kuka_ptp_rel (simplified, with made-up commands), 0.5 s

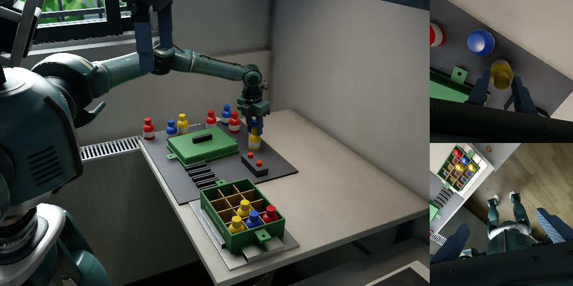R joints 158 6 -118 67 -23 107 -127, 351 -25 1410, 0 0 -100, 0 -100 0, 110. L joints 93 64 -113 53 99 -68 -143, 498 610 946, 9 11 -99, 76 -65 0, 36. Torso joints 455. Base. Camera 529 -637 1597, -12 86 -49, 99 13 -1

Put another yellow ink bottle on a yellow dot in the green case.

R: PTP_REL {A1 0.09, A2 0.11, A3 0.02, A4 0.17, A5 0.01, A6 -0.04, A7 0.04}
L: PTP_REL {A1 1.66, A2 0.82, A3 0.26, A4 1.41, A5 -1.07, A6 -1.49, A7 0.67}
L: GRIP(17.7)
